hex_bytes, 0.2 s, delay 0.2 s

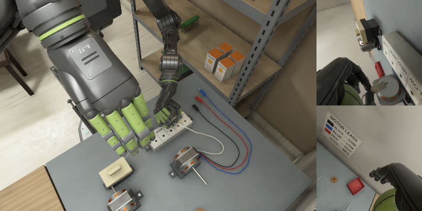R -61 297 177, 0 100 0, 69 0 -73, 96, tips 15 -12 123, 21 106 124, 4 106 125, -13 107 122, -28 104 102. L 49 655 334, 53 43 -73, 80 2 60, 0, tips 17 -37 106, 19 -53 108, 7 -45 63, -10 -43 56, -22 -42 51. Base. Camera 754, -1 84 54, 100 2 0

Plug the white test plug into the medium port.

8037FC7FE80080080000080080080080080080080080080080080080080080080088480282181476F7D9FFF800800800800800800800800800800800800800800800800800800
